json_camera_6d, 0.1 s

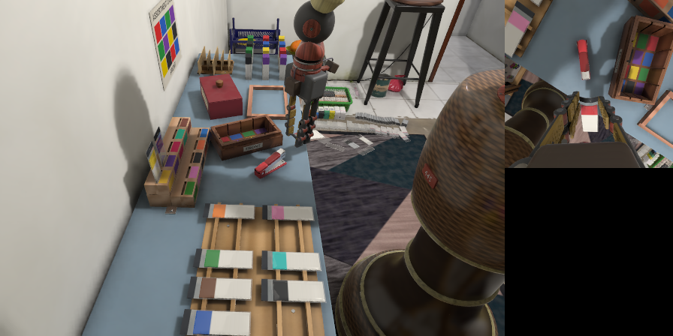R 116 -92 837, -3 74 67, -58 -56 59, 39. Camera 553, 0 -76 -65
{"arm": {"position": [0.116, -0.092, 0.837], "rotation": [-0.812, 0.372, -0.450, -0.583, -0.562, 0.586], "gripper": 0.039}}

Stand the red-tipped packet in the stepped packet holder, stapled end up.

{"arm": {"position": [0.110, -0.116, 0.813], "rotation": [-0.844, 0.261, -0.468, -0.512, -0.653, 0.558], "gripper": 0.038}}
